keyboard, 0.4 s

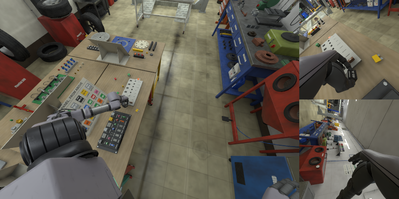R 507 494 -139, 95 30 -3, 19 -52 84, 96, tips 15 -12 123, 26 105 124, 5 106 125, -16 106 122, -40 102 103. L -230 856 415, -5 97 -25, -38 -25 -89, 11, tips 14 -29 124, 22 -64 125, 5 -45 62, -12 -43 56, -28 -40 51. Base. Camera 1763, 0 87 49, 100 0 0

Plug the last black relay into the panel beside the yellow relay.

L> d16 f1 s2 k7 e3 l14 x11
